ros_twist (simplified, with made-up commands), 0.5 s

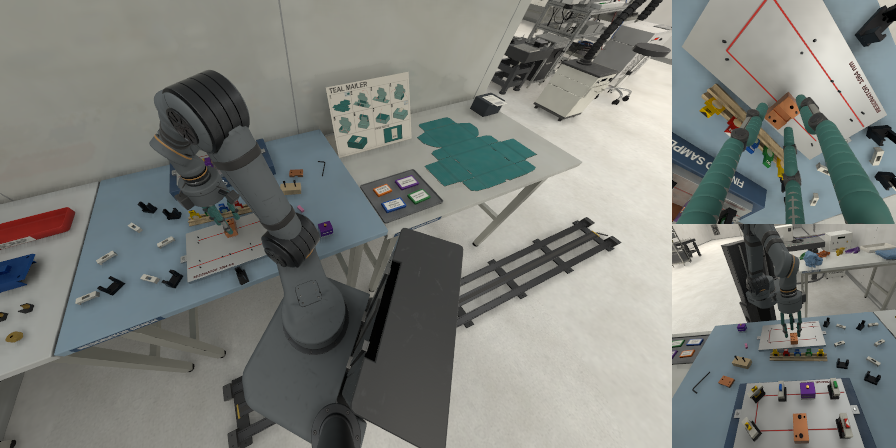R 463 -166 66, 1 -1 -100, -72 70 -1, 52. Base. Camera -32 102 664, 22 -54 -81, -92 -38 0

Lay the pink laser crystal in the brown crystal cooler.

twist: {linear: {x: -0.161, y: -0.171, z: 0.025}, angular: {x: -0.01, y: 0.00, z: 0.29}}
gripper: {position: 0.052}
cmd_vel: {linear: {x: 0.000, y: 0.000}, angular: {z: 0.000}}
